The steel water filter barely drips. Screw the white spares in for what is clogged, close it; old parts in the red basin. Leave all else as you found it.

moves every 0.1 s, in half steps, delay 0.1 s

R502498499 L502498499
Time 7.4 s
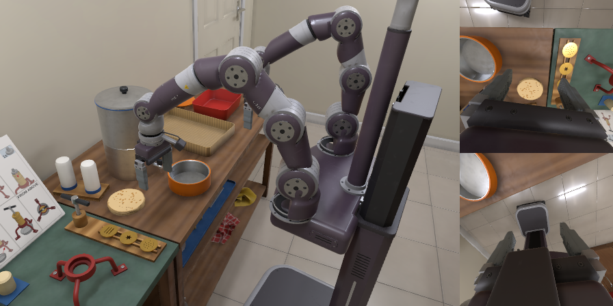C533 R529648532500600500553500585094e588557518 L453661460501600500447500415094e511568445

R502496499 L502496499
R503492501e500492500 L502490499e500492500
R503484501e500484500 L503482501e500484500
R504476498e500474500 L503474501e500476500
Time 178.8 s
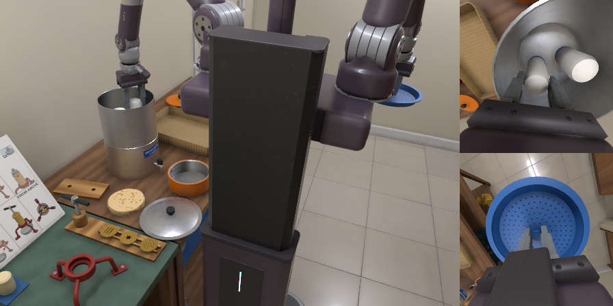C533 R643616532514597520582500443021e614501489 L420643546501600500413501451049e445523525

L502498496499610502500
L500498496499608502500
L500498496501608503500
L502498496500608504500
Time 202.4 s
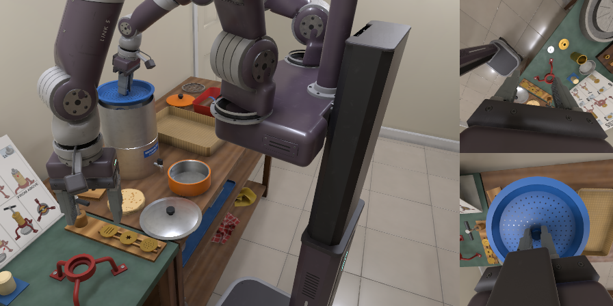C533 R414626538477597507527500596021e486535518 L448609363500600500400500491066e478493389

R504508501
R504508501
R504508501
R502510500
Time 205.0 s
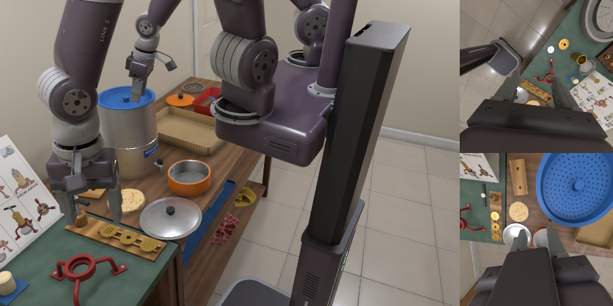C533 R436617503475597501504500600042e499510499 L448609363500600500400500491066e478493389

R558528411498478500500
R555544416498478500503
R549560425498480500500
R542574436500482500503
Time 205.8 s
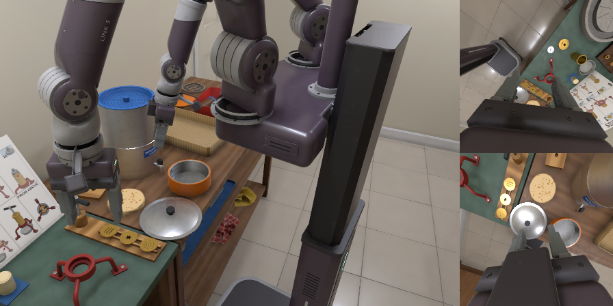C533 R454643474477597495478500597046e495525482 L448609363500600500400500491066e478493389

R531596456500488502500e494584464 Le497500497
R528596459500488502500e492586465 Le497500497
R522592468500490502500e490586471 Le495500497
R513590479
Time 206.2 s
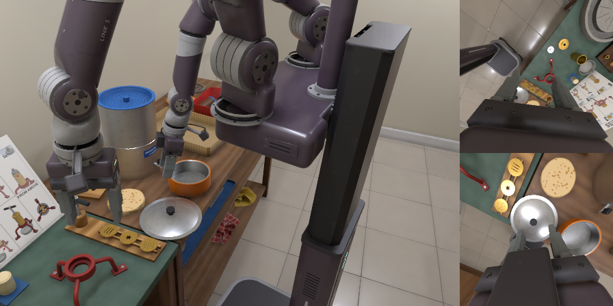C533 R459660466477597493470500595049e494538477 L448609363500600500400500491066e478493389

R507590489498498500500
R505586497
R504568501
R501548502500500502500
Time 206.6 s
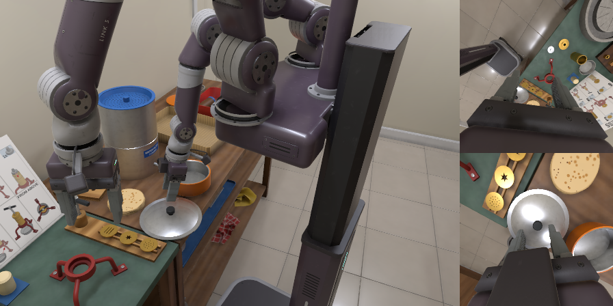C533 R461681463478597492467500594049e493559474 L448609363500600500400500491066e477493388

R501526502
R502510500
R502502500
hold
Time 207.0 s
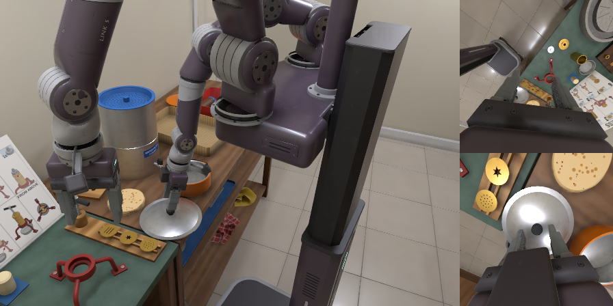C533 R461686463477597492467500594049e493563474 L448609363500600500400500491066e477493388

hold
R501516502
R500532502
R500538500
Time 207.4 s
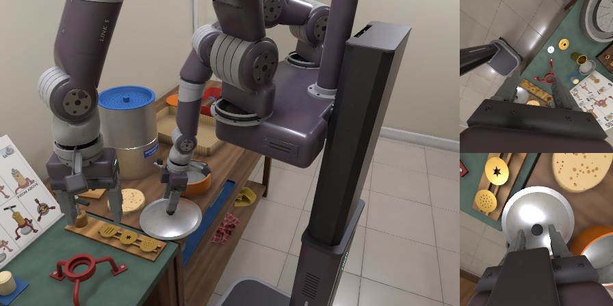C533 R461689463477597492467500594049e493567474 L448609363500600500400500491066e477493388

R502532500
R502522500
R501510502500500502473
R501498502
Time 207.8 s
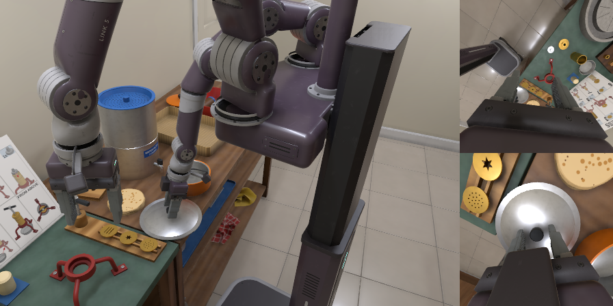C533 R460695463477597492467500594048e494573475 L448609363500600500400500491066e477493388

R502492500
R500490500
R502490500
R501488502500500500493
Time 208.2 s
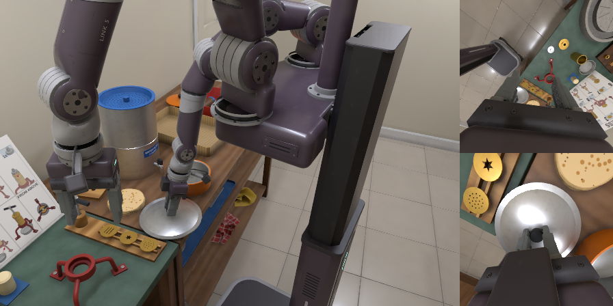C533 R460694463477597492467500594027e494572474 L448609363500600500400500491066e477493388

R502486500500500500504
R504476501
R504470501
R501476502
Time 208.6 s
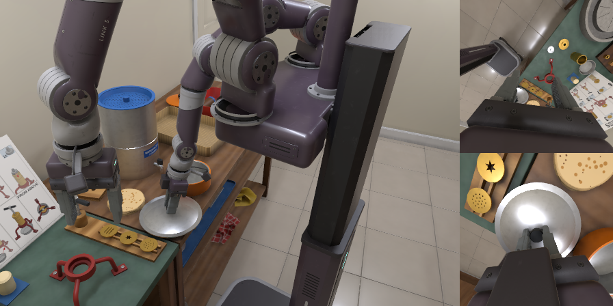C533 R461690463477597492467500595027e493567474 L448609363500600500400500491066e477493388

hold
hold
hold
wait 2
R502472500
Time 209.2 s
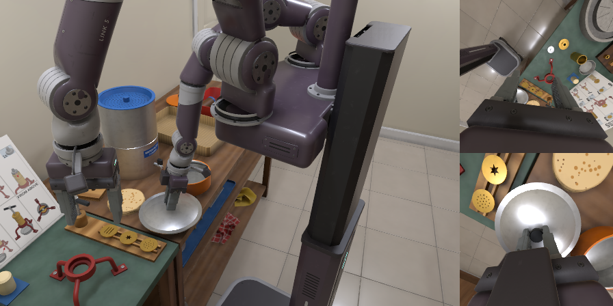C533 R461689463477597492467500595027e493566474 L448609363500600500400500491066e477493388

R502442500
R502416500
R501402502
R501394504
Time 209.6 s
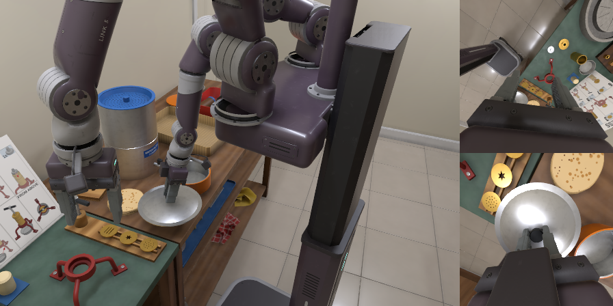C533 R461676463477597492467500595027e493550474 L448609363500600500400500491066e477493388

R498392510500502498500
R491392519500506498500e520406521
R485396529500510500500
R478402540500512500500e503416530 Le501504502
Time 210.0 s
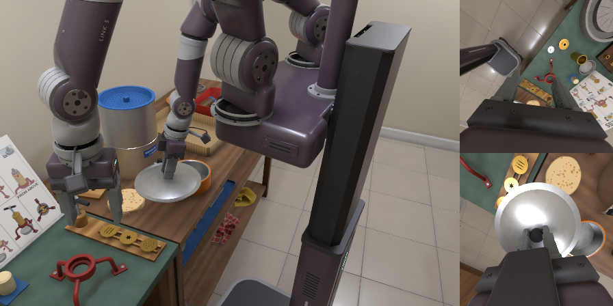C533 R459654465477597493470500595027e497530478 L448609363500600500400500491066e477493388

R474406547500514500500e495418532 Le505506503
R471406553500514500500
R471406553500514500500
R473406553500514500500
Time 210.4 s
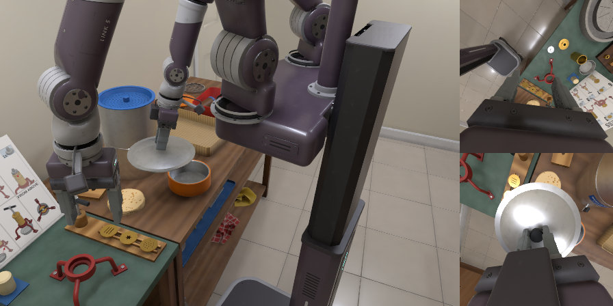C533 R453634475476597495479500598027e499514485 L448609363500600500400500491066e478493389

R471410555500516500500
R464422563500518500500
R458440574500520500500
R449464586502522500500
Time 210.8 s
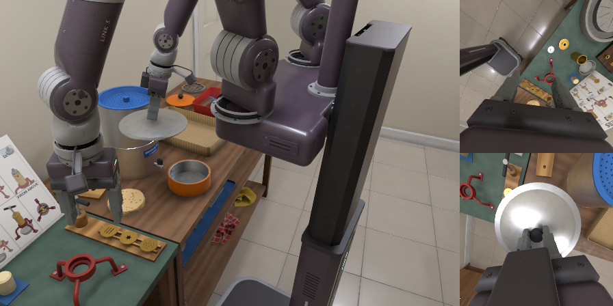C533 R446617487476597497491501600027e502505494 L448609363500600500400500491066e478493389

R445484594502522500500
R444494596501522502500
R445498594500520502500
R445496594501520502500
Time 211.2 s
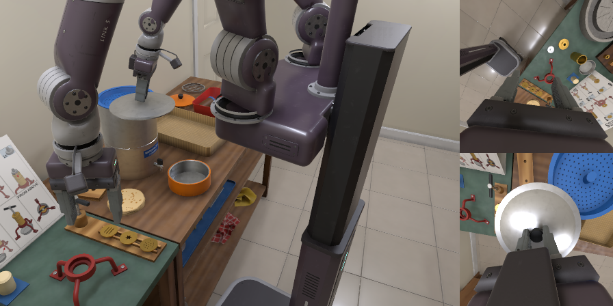C533 R434614506476597501507500600027e497510503 L448609363500600500400500491066e478493389

R447496594501520502500
R447496594501518502500
R447498594502516500500
R451502585502514500500
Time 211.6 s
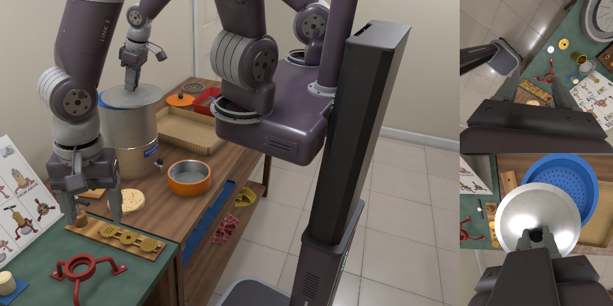C533 R424614523477597504518501598027e493516510 L448609363500600500400500491066e478493389

R458508572500512502500
R474520547500508502500
R489528522501504502500
R499518506
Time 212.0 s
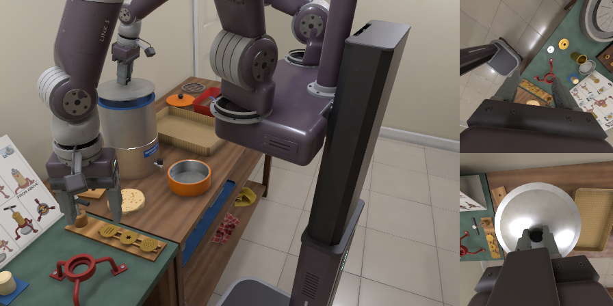C533 R415618538478597506526501596027e487530518 L448609363500600500400500491066e478493388

R502504500
hold
R504498501
hold
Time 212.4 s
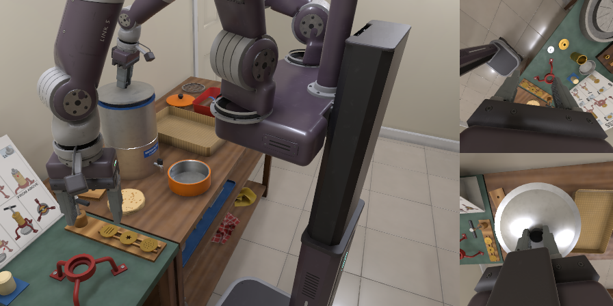C533 R414620538477597506527500596027e487531518 L448609363500600500400500491066e478493388

R504502501
R502506499
R502508499
R502508500
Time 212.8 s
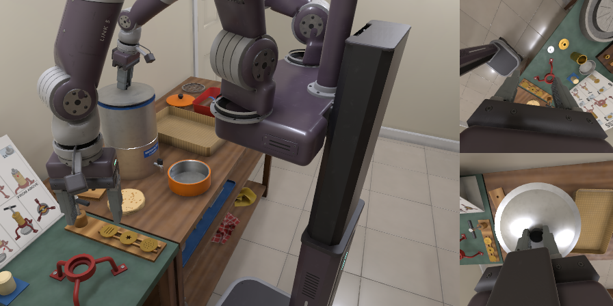C533 R414622538477597506527500596027e487532518 L448609363500600500400500491066e478493389

R504508501
R504508501500500500523
hold
R504500499
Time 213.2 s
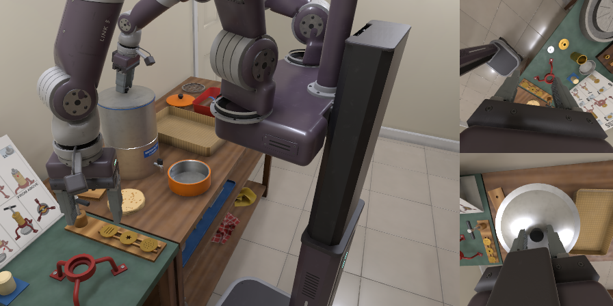C533 R414623538477597506527500596050e486534518 L448609363500600500400500491066e478493389

hold
R504500501
hold
hold
hold
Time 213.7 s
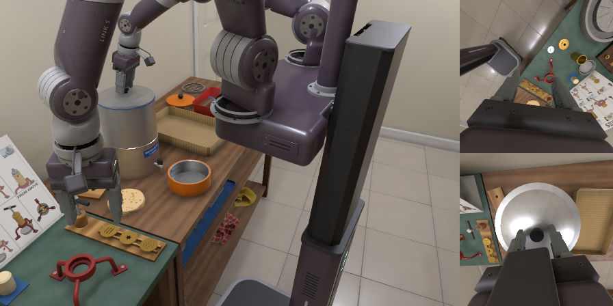C533 R414624538477597506527500596050e486534518 L448609363500600500400500491066e478493389

R504472501
R506446499
R522430503
R542432506500500500503
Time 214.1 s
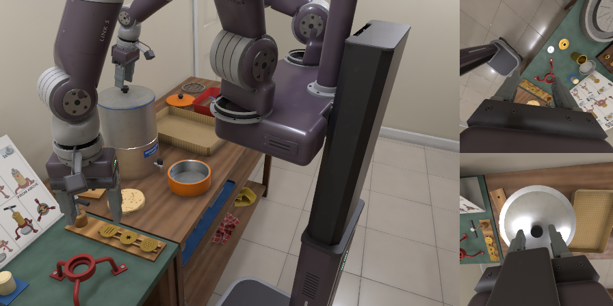C533 R416615538477597507527500596050e489526518 L448609363500600500400500491066e478493389

R571452513499504496500
R597478517496508491507
R609494518495510486500
R611500518494510482504
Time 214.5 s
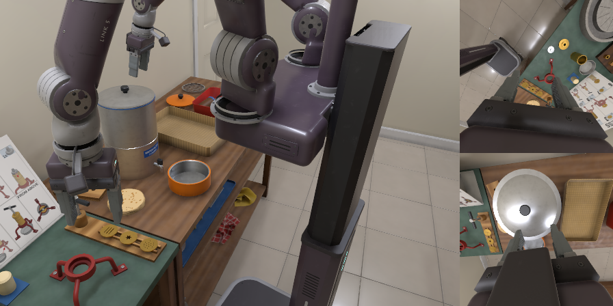C533 R433608541481598506531500595057e498512519 L448609363500600500400500491066e478493389

R611502518494512482500
R609502518494514482503
R607500515494516484500
R600498513494514484500
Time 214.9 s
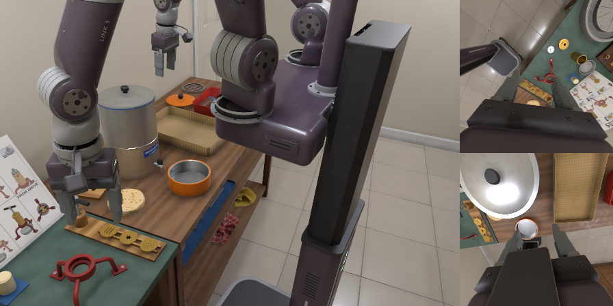C533 R455609544493600502540501592064e506504522 L448609363500600500400500491066e478493388

R577500512495512486500
R553500509496508491500
R528500505
R512500503
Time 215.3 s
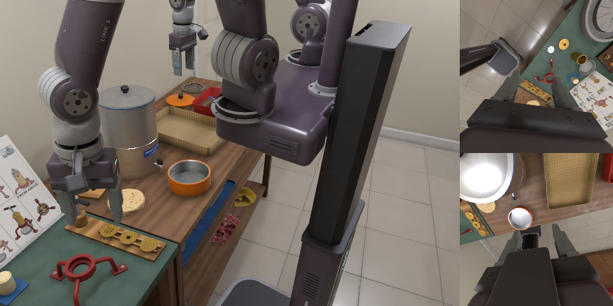C533 R467609546499600500546501589064e510501524 L448609363500600500400500491066e478493388

hold
hold
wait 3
R502498500500502500500
hold
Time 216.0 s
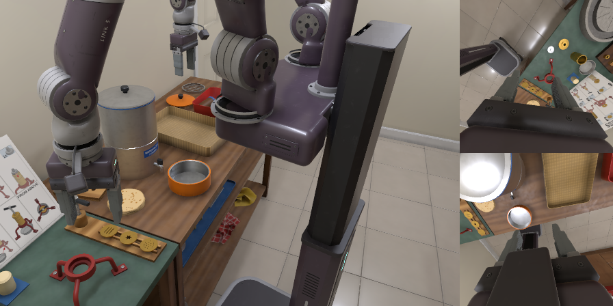C533 R467609546500600500546500589064e510501524 L448609363500600500400500491066e478493388

R504498501500500500500
hold
hold
hold
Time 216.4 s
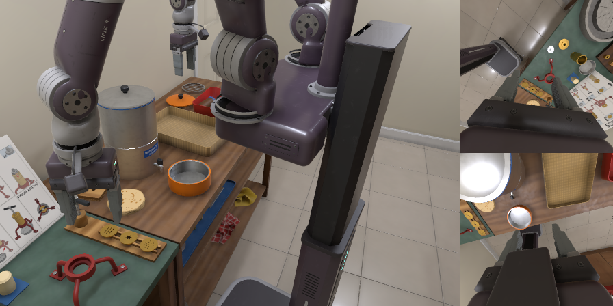C533 R467609546500600500546500589064e510501524 L448609363500600500400500491066e478493388

hold
hold
hold
hold
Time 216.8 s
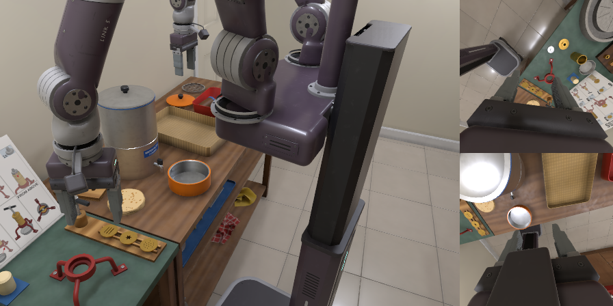C533 R467609546500600500546500589064e510501524 L448609363500600500400500491066e478493388

done
